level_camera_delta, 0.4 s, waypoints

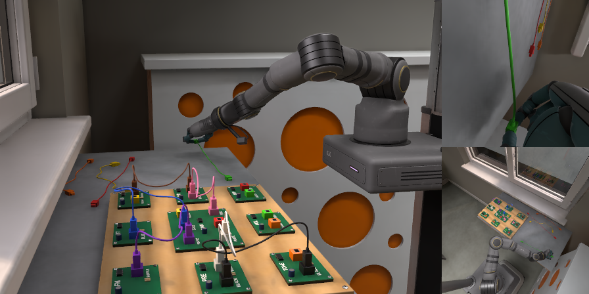R -78 299 1410, -25 59 77, -95 0 -32, 3, tips 15 27 90, 16 49 92, 6 38 53. Base. Camera 1133, 0 22 98, 100 1 0

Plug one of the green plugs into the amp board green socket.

R499473500498501501497t501504499i501495498m500500500 B500500500
